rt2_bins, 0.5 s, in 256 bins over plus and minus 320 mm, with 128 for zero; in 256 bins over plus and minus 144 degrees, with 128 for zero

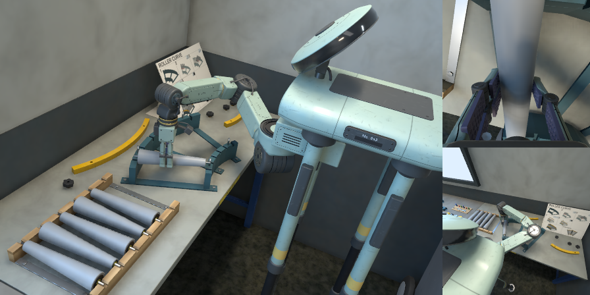R 586 62 878, -4 -2 -100, 39 -92 0, 43. Base. Camera 33 1082 1668, 28 -80 -53, -90 -41 14

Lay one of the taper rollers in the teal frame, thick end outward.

0 128 128 118 128 128 128 187 128 128 128
